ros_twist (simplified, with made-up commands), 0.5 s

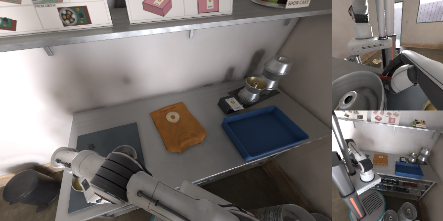R 37 445 896, 38 -54 -75, -66 -73 18, 12, tips 21 47 177, 34 81 178, 10 80 180, -14 57 94, -30 55 85. Base. Head 26 50. Camera 8 193 1645, 58 28 -77, 44 -90 0

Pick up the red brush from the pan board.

twist: {linear: {x: -0.015, y: 0.013, z: 0.071}, angular: {x: 0.07, y: 0.07, z: -0.01}}
gripper: {position: 0.000}
thumb: {thumb_x: 0.003, thumb_y: 0.035, thumb_z: -0.012}
index: {index_x: -0.004, index_y: -0.018, index_z: -0.006}
middle: {middle_x: -0.001, middle_y: -0.012, middle_z: -0.009}
ring: {ring_x: 0.000, ring_y: 0.001, ring_z: -0.015}
little: {little_x: 0.001, little_y: 0.002, little_z: -0.012}
cmd_vel: {linear: {x: 0.000, y: 0.000}, angular: {z: 0.000}}
head: {pan: 0.00, tilt: 0.00}
